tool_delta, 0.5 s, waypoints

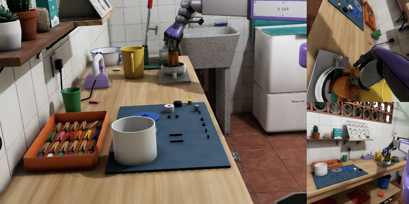R 76 367 1859, -20 96 21, -53 7 -85, 19, tips 15 30 123, 24 65 123, 6 63 123, -9 32 79, -18 32 70. Base. Camera 513, -2 32 95, 100 6 0

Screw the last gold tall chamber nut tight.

R499501501525508589482t502521492i498490497m499491496r500498494l502499494
